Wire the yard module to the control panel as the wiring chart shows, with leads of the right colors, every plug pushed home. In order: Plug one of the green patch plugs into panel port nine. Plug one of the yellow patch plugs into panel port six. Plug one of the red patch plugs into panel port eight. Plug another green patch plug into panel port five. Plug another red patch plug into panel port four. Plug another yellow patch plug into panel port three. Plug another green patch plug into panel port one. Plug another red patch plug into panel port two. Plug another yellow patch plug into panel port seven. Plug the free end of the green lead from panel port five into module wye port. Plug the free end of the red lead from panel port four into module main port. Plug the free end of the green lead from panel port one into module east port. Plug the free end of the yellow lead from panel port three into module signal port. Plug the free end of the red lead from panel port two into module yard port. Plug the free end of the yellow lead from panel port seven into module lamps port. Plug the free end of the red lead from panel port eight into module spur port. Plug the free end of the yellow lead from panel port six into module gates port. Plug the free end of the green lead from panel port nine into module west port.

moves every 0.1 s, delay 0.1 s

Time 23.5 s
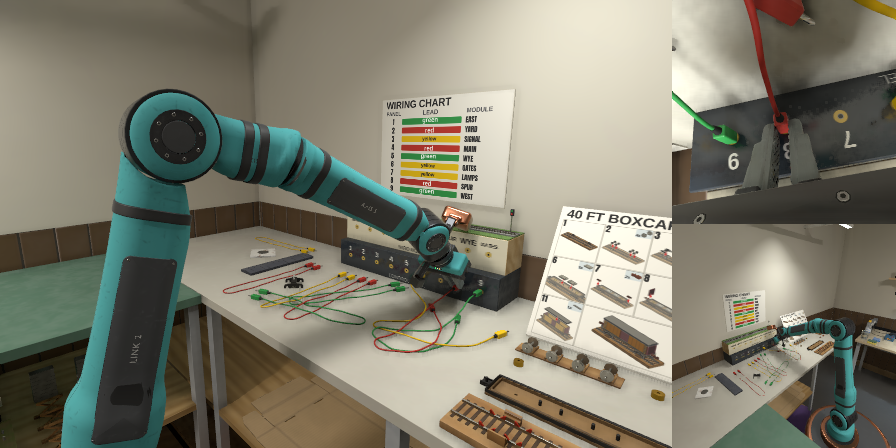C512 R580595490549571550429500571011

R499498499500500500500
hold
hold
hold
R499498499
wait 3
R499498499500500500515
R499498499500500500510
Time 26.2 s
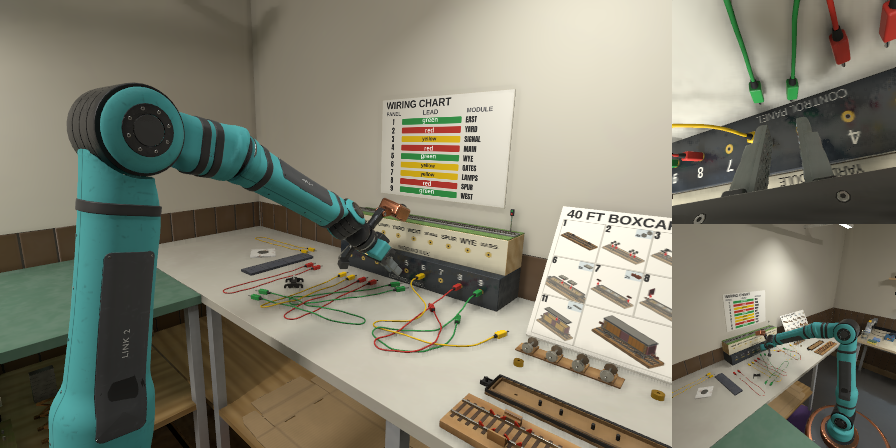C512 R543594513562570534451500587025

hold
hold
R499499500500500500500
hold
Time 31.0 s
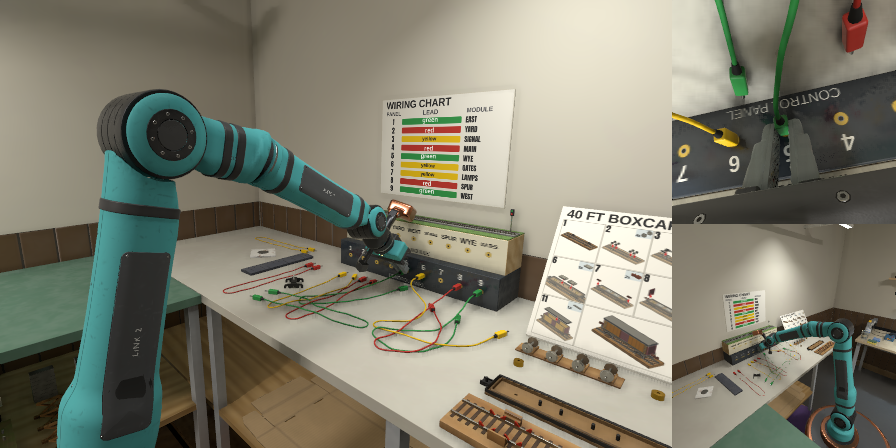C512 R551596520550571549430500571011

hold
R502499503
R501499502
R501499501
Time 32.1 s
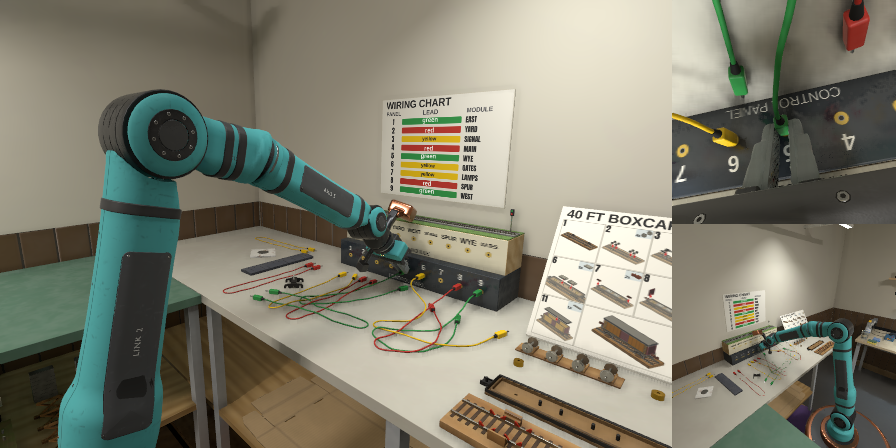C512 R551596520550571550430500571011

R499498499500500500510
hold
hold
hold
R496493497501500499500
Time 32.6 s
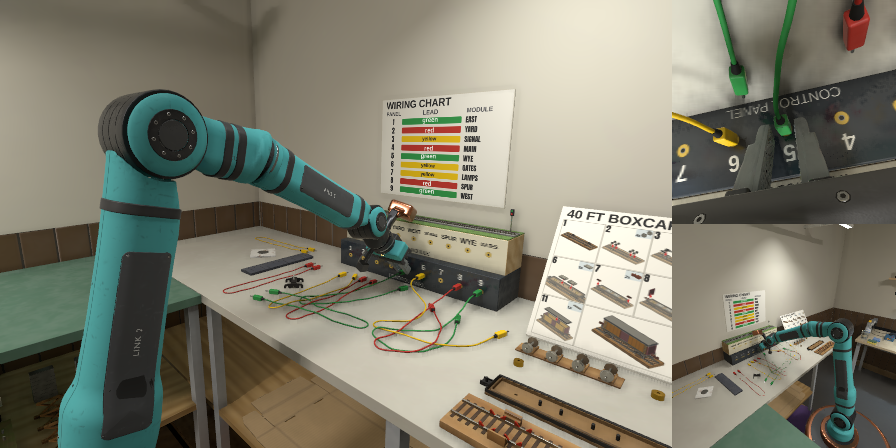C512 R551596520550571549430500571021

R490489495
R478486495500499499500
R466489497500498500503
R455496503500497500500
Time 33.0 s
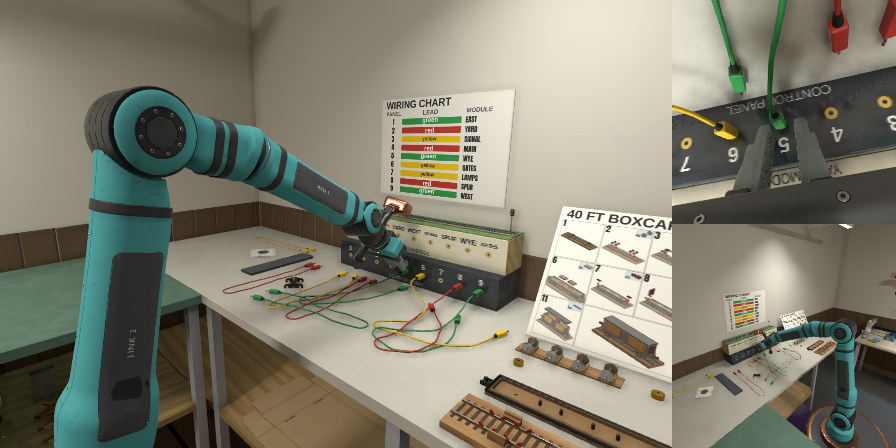C512 R546593519551570550429500571021

R448500508500496500495
R446504511499495500500
R449504510500496501500
R460504508500497501500
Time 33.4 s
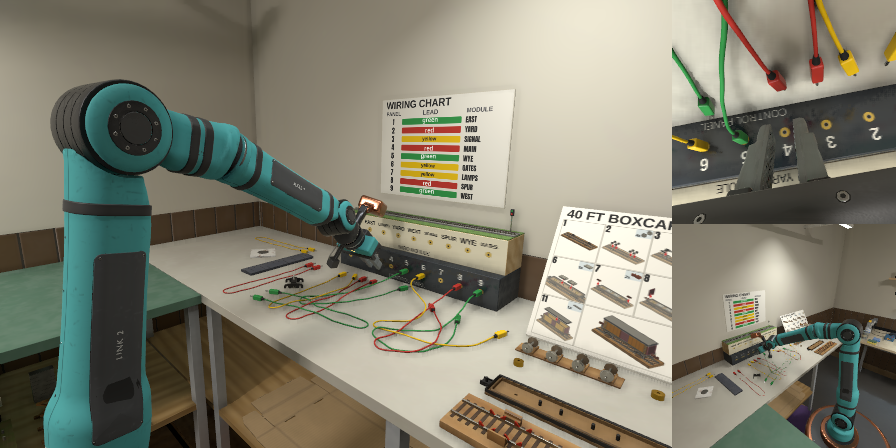C512 R528593522548570552426501567019

R472502506500497501500
R485501503500498500500
hold
hold
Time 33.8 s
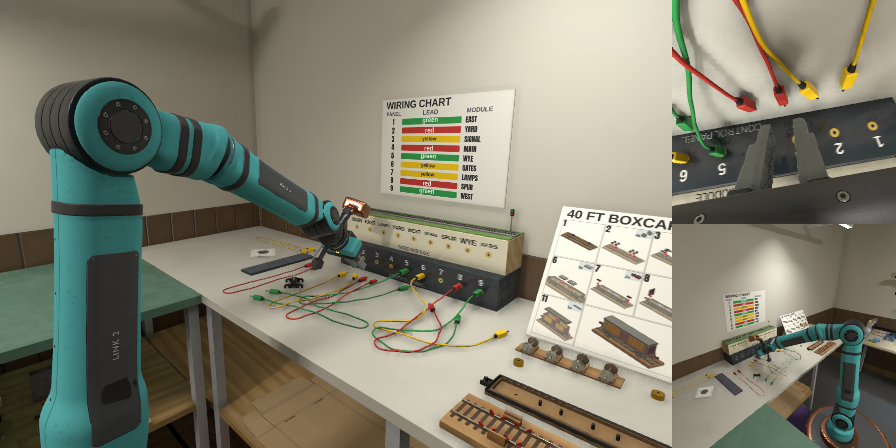C512 R519594524546571553424500565019

R499498499
hold
R499500499
R498509498
R497518497
R496524495
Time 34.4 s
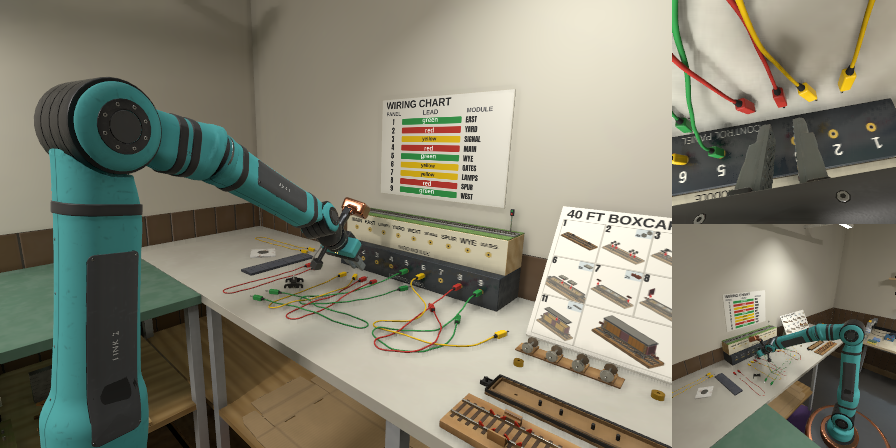C512 R519595524546571554424500565019

R496523495
R497515496
R499506499
R504501504
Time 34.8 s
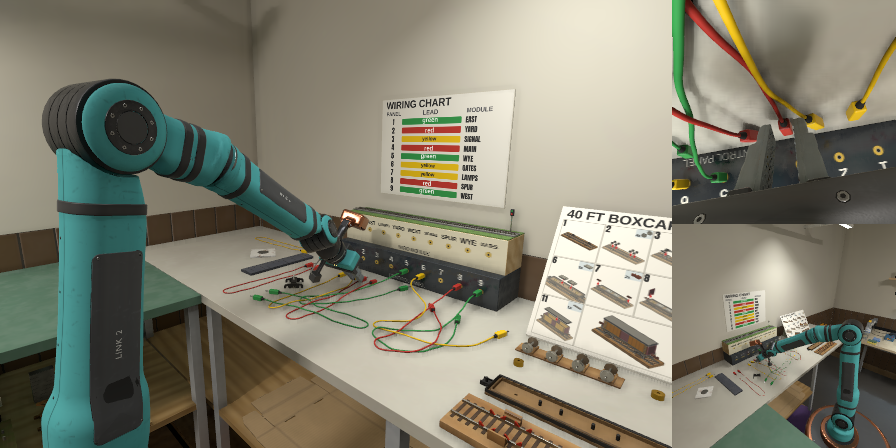C512 R518603522546571554424500565019

R508499509
R511500513
R510500513
R507499509
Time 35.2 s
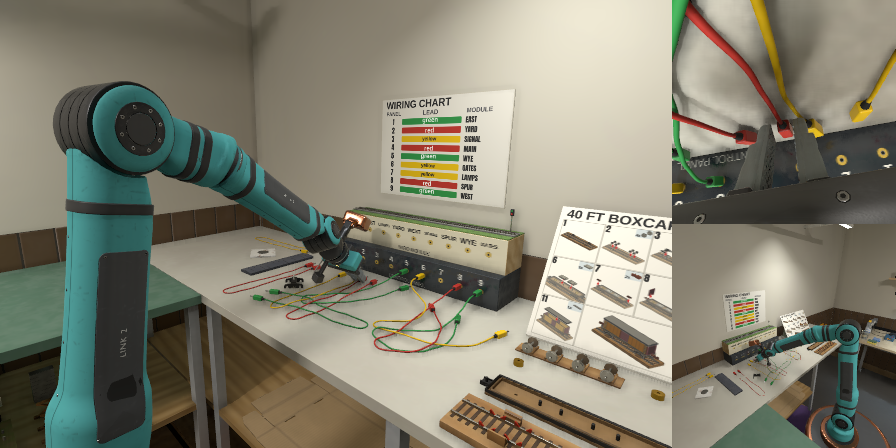C512 R520604525546571554424500565019

hold
hold
hold
R499499499500500500481
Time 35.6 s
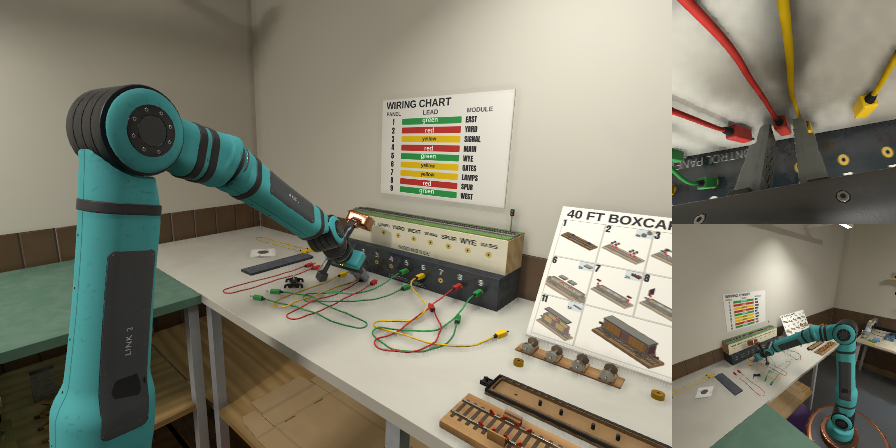C512 R522604527546571554424500565019

hold
hold
hold
hold
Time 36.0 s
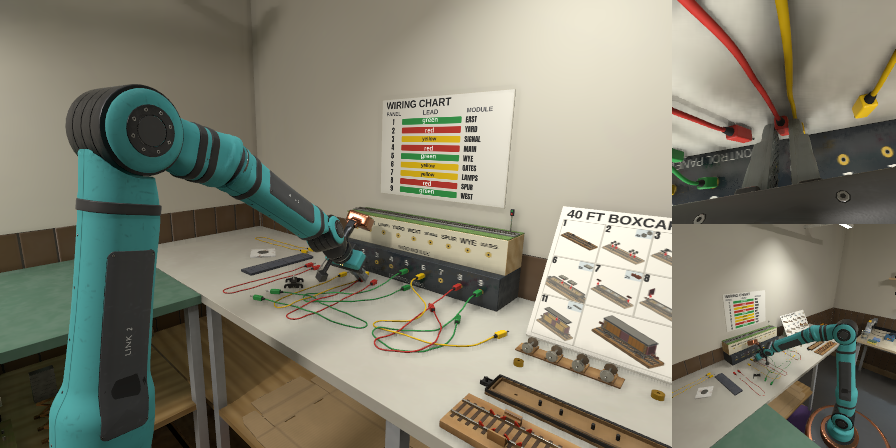C512 R522604527546571554424500565011

hold
R500492498
R503484496
R513477494500502500500
R524475493500505500500
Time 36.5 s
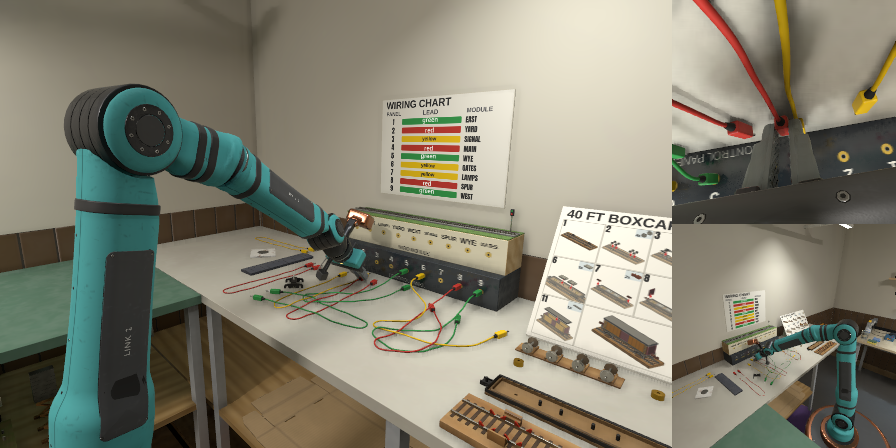C512 R522602527546571553424500565011

R532481494500506500500
R533489496500506500500
R527496501500504499500
R520498505
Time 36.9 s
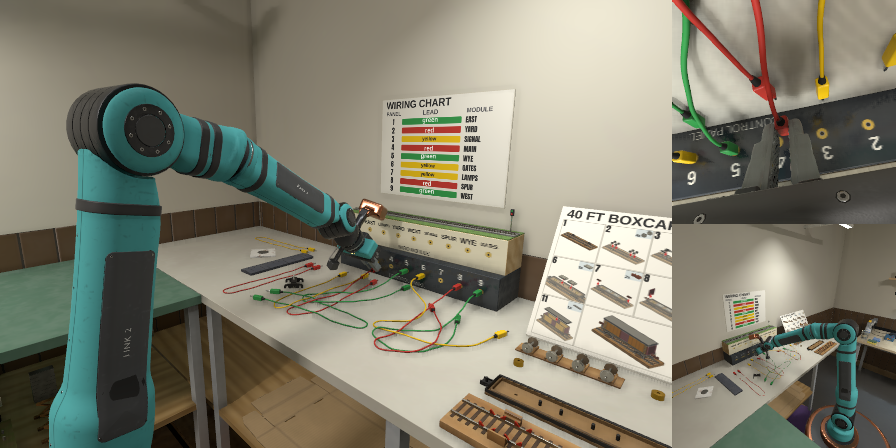C512 R532596525549571551428500570011

R510498505
hold
hold
hold
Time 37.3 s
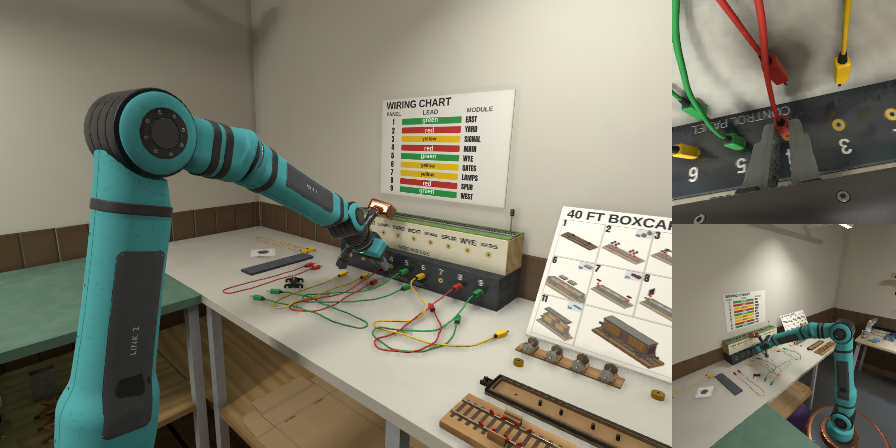C512 R538596527550571550430500571011

hold
R500498500501501500500
R502498502
R503499503
R504499504501500499500
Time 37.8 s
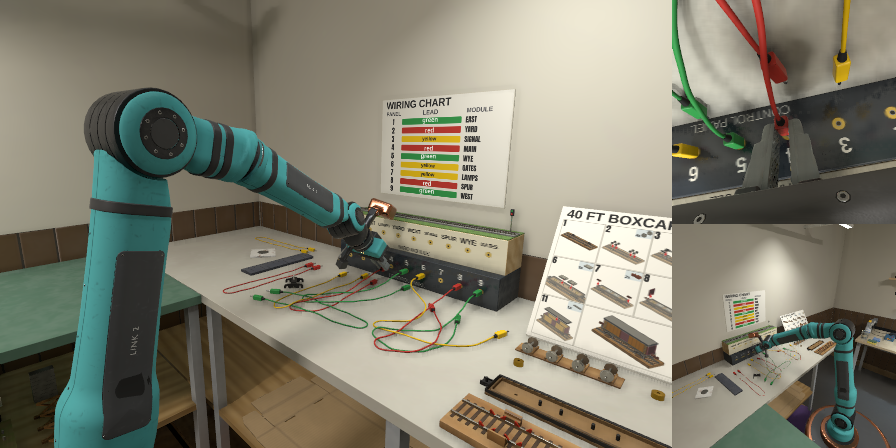C512 R538596527551570550430500572011

R503499504
R503498504
R504498504
R504498505500500500500
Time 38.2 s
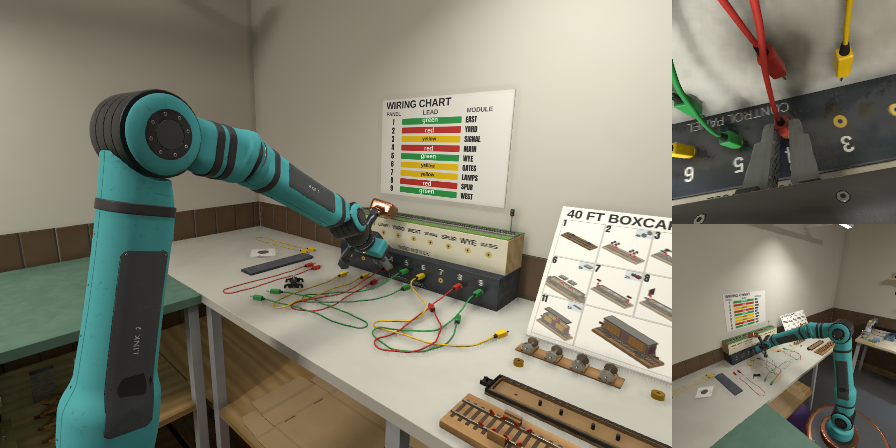C512 R539596528551570550430500572011

R504498505
R505498505
R505499506
R505499506
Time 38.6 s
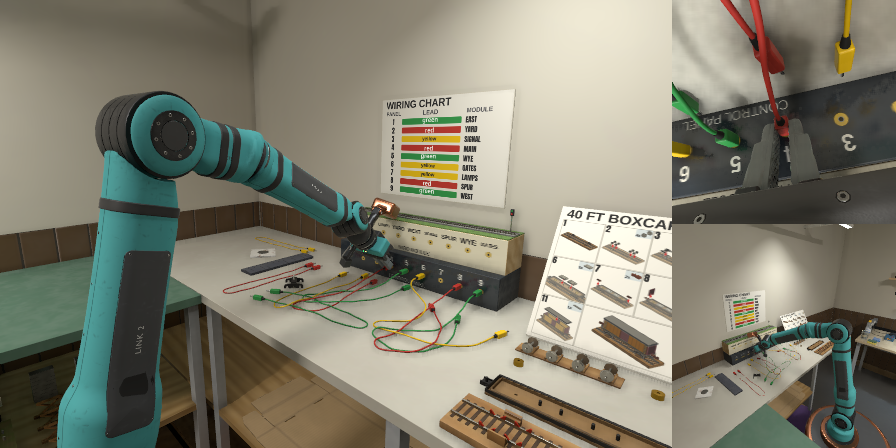C512 R541596530551571549430500572011

hold
R503499503
R501499502
hold
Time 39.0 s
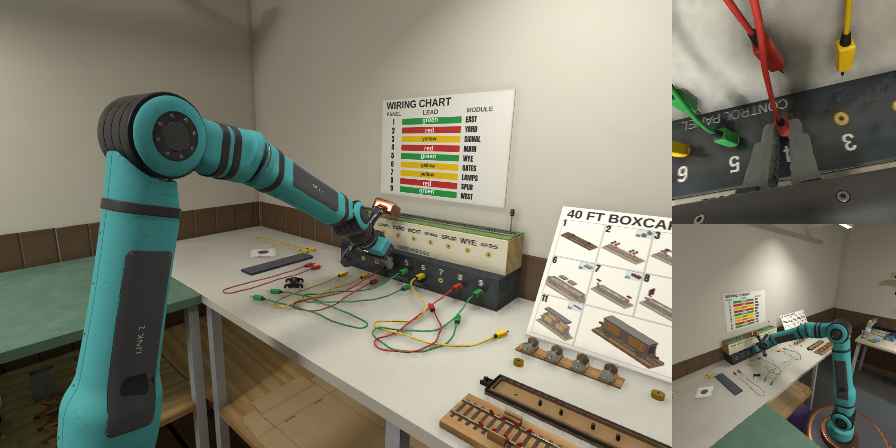C512 R541596530551571549430500572011

hold
R499498499500500500500
hold
hold
hold
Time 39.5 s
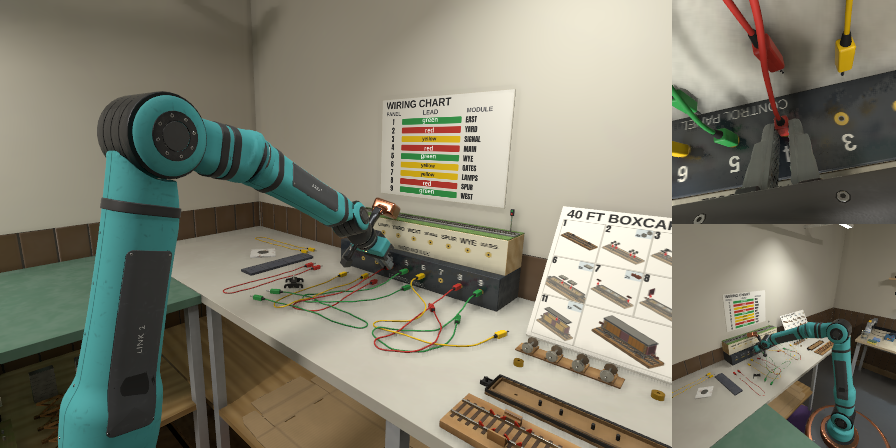C512 R541596530551571549430500572011

R499498499
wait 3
R499498499500500500515
R499498499500500500510
hold
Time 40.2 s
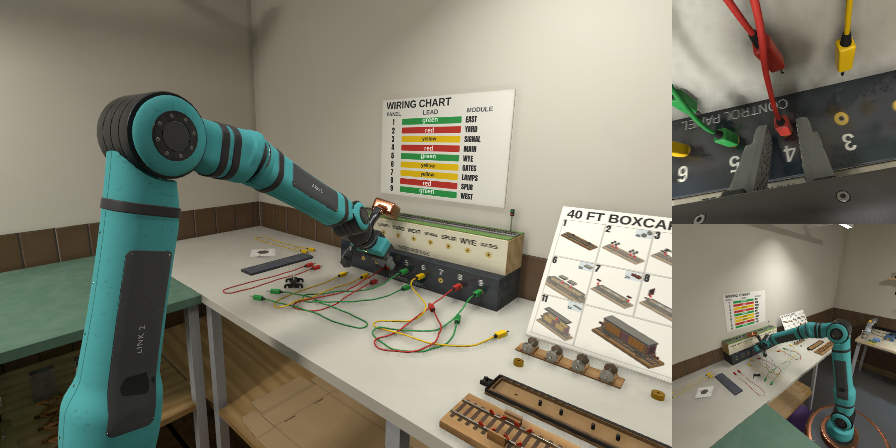C512 R541596530551571549430500572025

R497495498501500499500
R493490496
R483488494501498499500
R472489495500496500500
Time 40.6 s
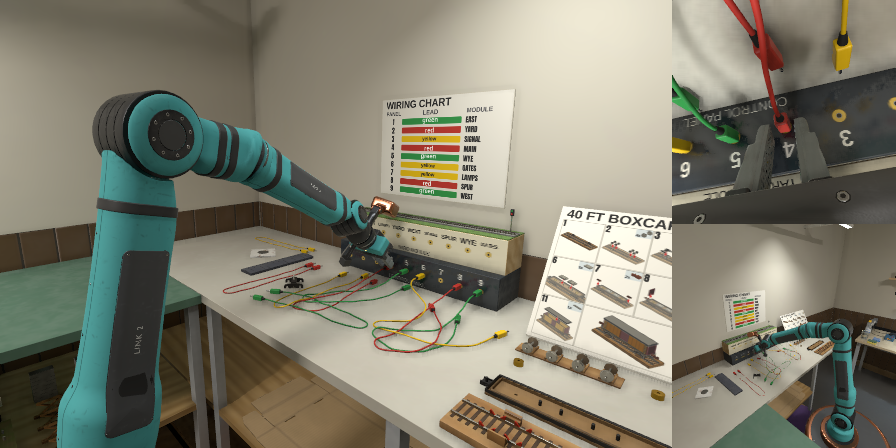C512 R539594529551570550430500572021

R463495499500494500500
R458501504499493501500
R462504506499494501500
R470504505499495501500
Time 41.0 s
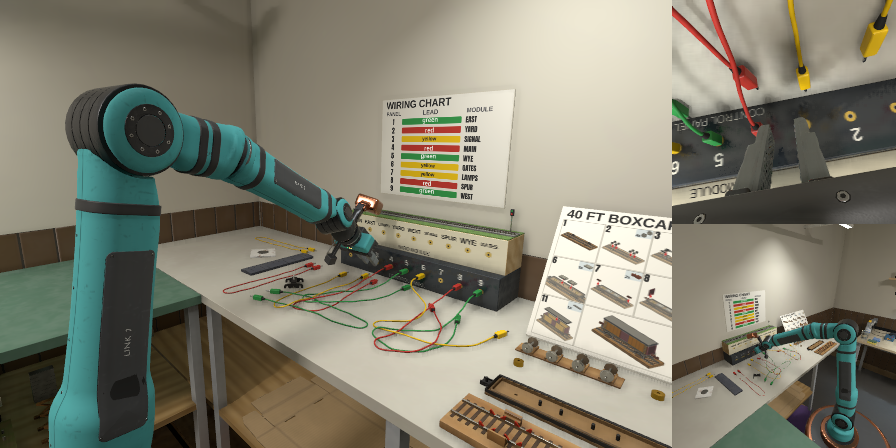C512 R527593529547570553425500566021

R482502503
hold
hold
R499499499
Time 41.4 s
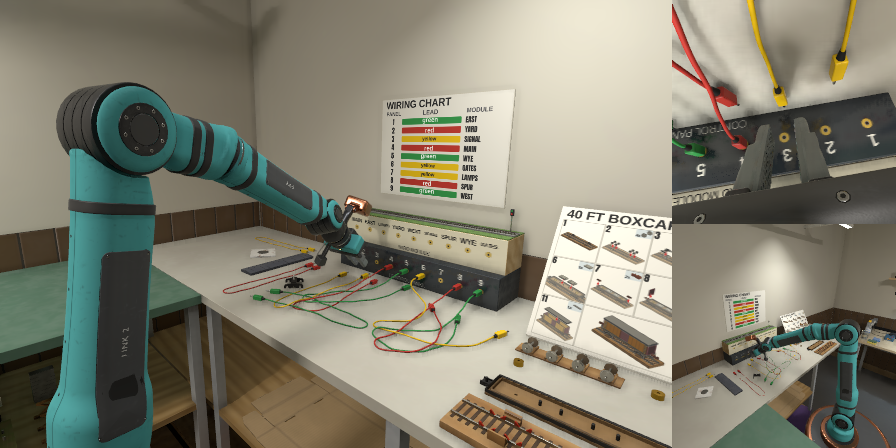C512 R521594531545571554423500564021

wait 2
R501503501
R503508503
R505516506
R506520508
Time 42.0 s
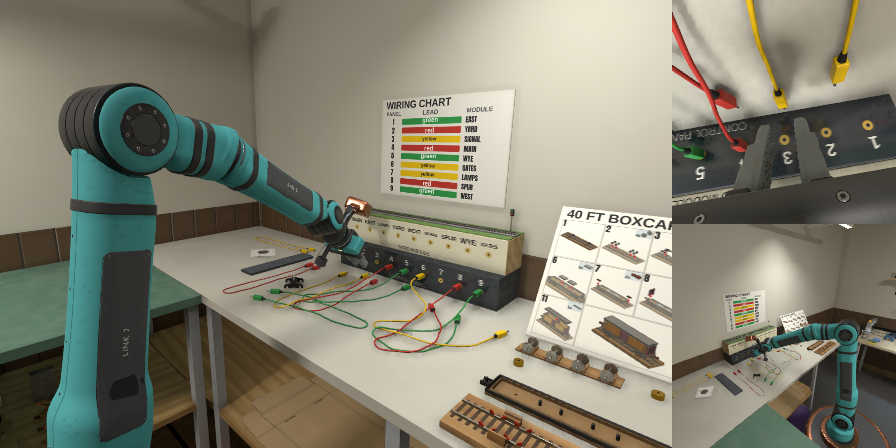C512 R521596531545571554423500564021

R506520508
R505516507
R503510504
hold
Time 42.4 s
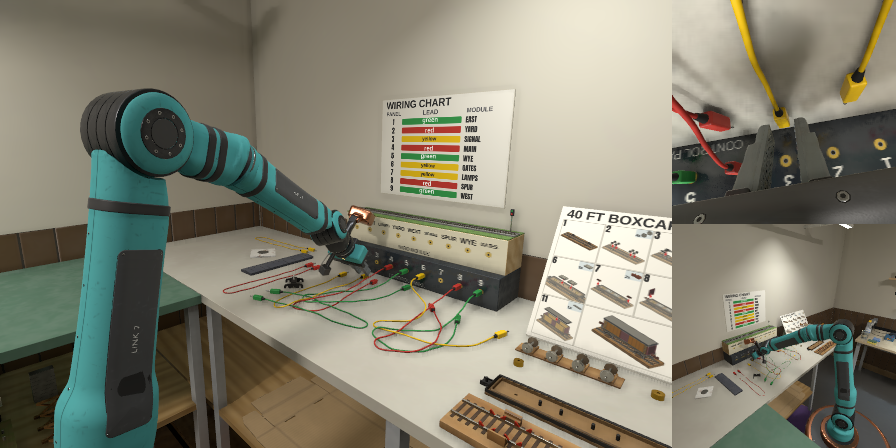C512 R523603534545571554423500564021

hold
hold
R499498499501500500479
hold
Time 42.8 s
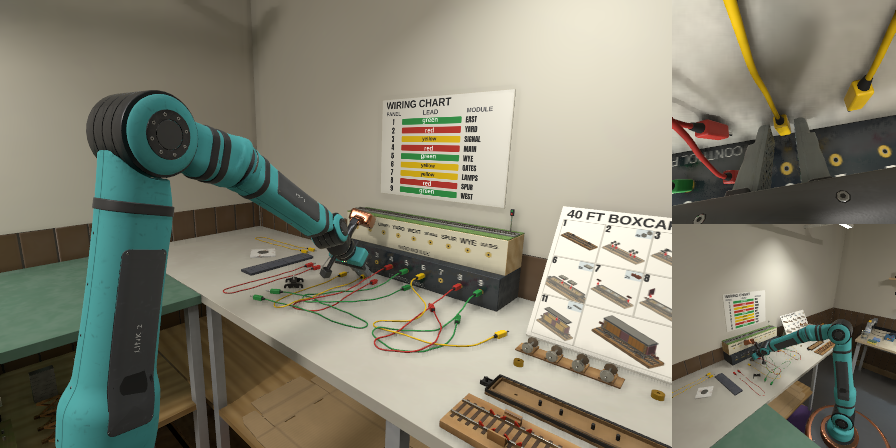C512 R524604535545571554423500564021

hold
hold
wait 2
R499491498
R498484497500501500500
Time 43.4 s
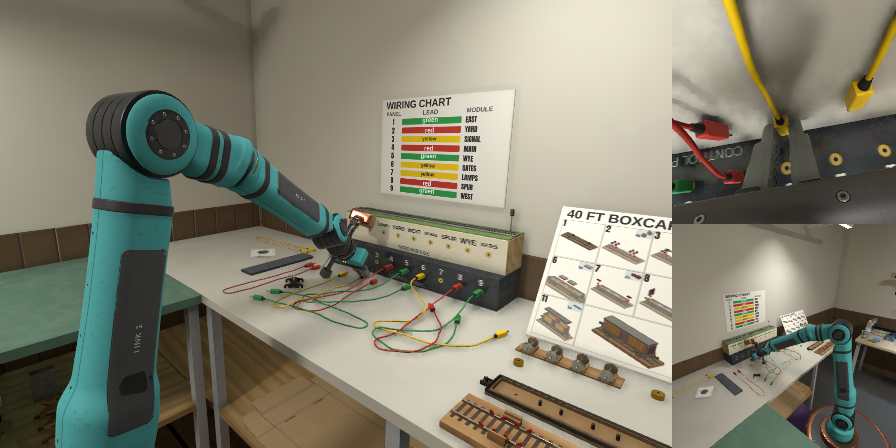C512 R524604534545571555423500564011

R501477498500506500500
R505477501499510500500
R510483506
R511490508500504499500
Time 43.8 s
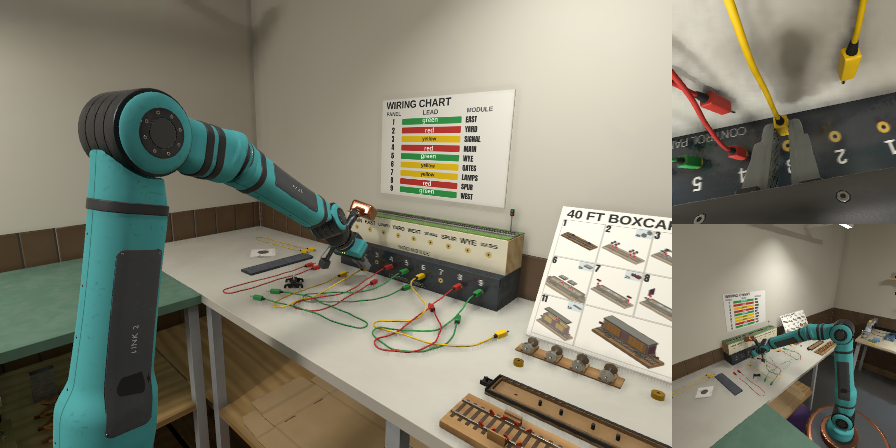C512 R525597534549571551428499570011

R508495507
hold
hold
hold
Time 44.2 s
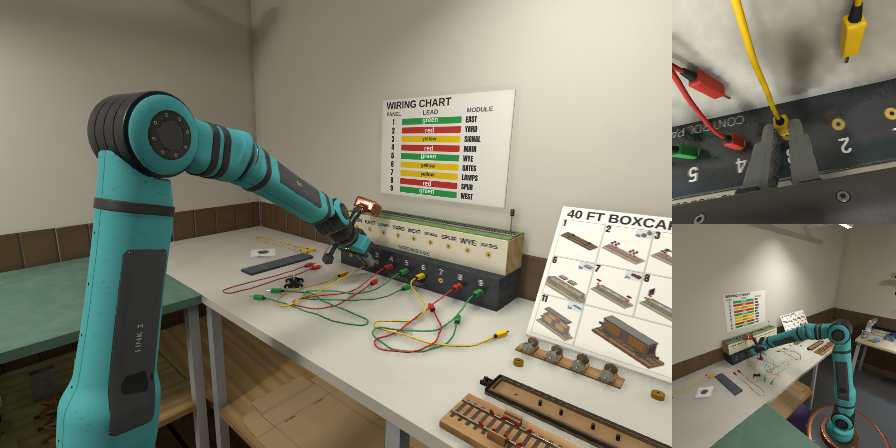C512 R528596537550571550430500571011

hold
R500499500500501500500
R501499502
R503499503
R504499504
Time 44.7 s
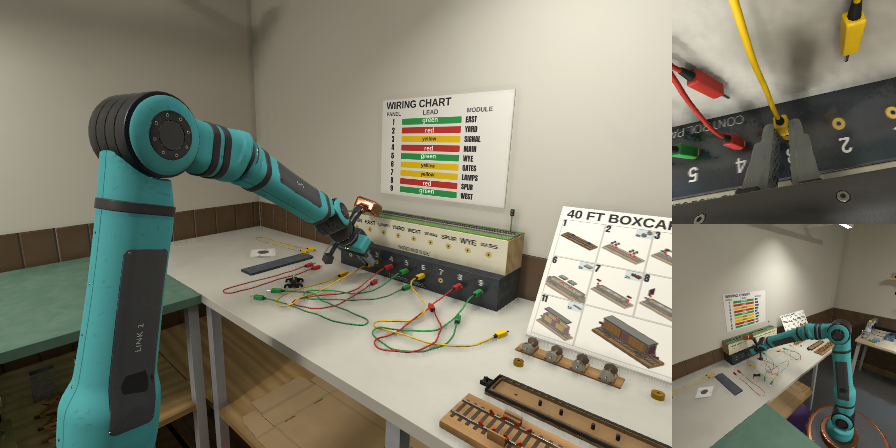C512 R528596537551571549430500572011

R504498504
R504498504
R504499504
R504499504
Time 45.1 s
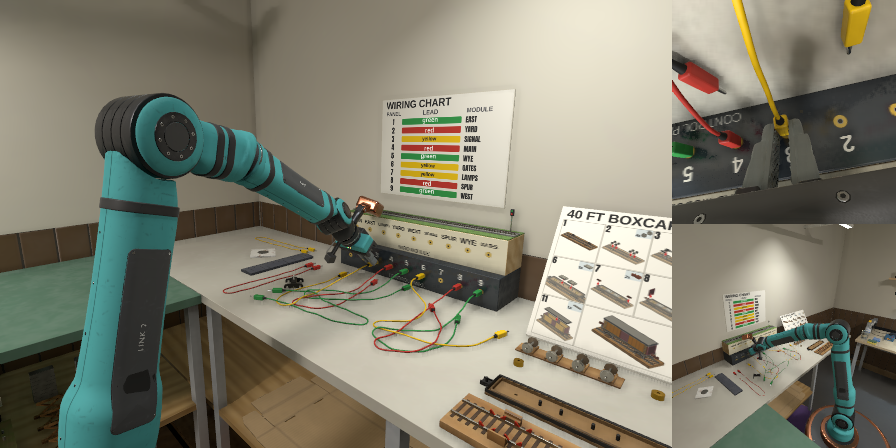C512 R530596539551571549430500572011

R504499504
R504499505
R505499506
R506499507
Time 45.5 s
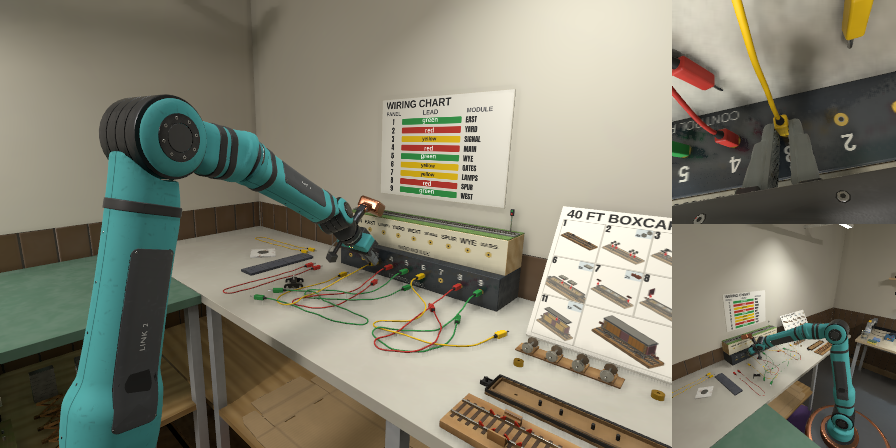C512 R531596540550571549430500572011

hold
R502499502
R501499501
hold
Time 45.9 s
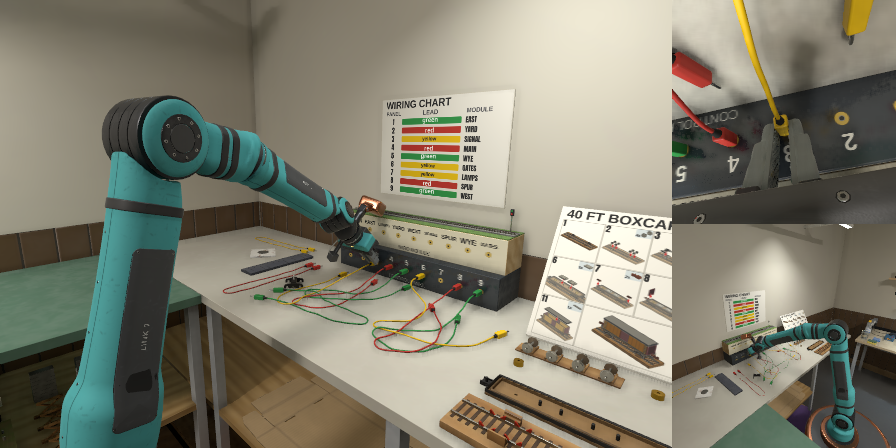C512 R531596540550571549430500572011

hold
R499498499500500500500
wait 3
R500498499500500500514
R500498499500500500510
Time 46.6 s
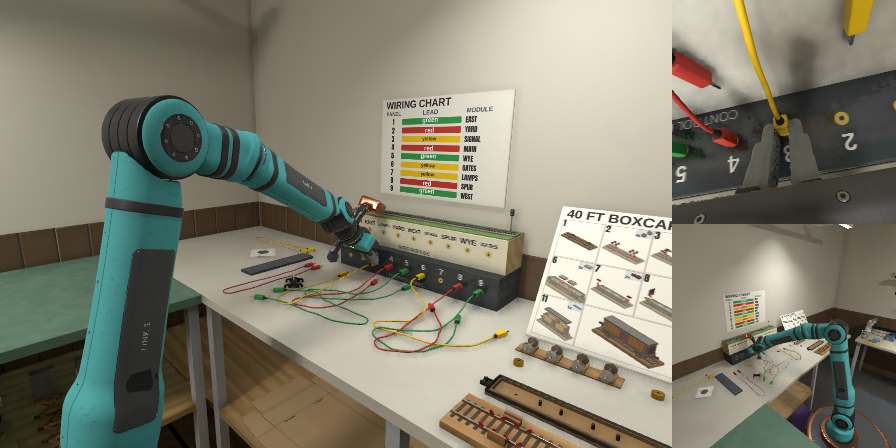C512 R531596540550571549430500572011

hold
hold
R498498499
R494493496
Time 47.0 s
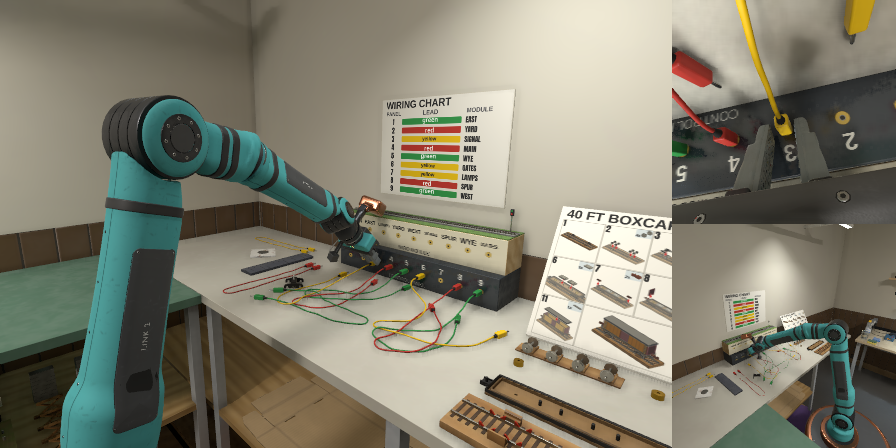C512 R531596540550571549430500572021

R489487491501499500500
R481484486501494500500
R474486483501488500507
R470492483500483500500
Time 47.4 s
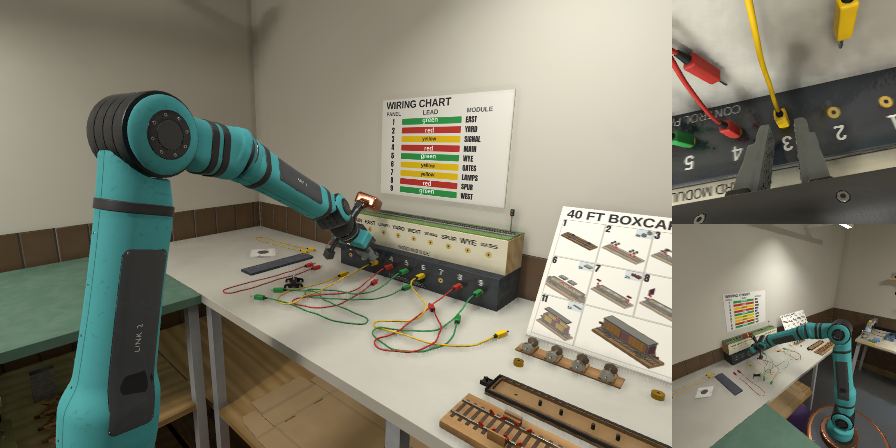C512 R527592537548571551427500569022

R469495483500481500500
R469498483500480500500
R469499483500479500500
R468499482500478500500
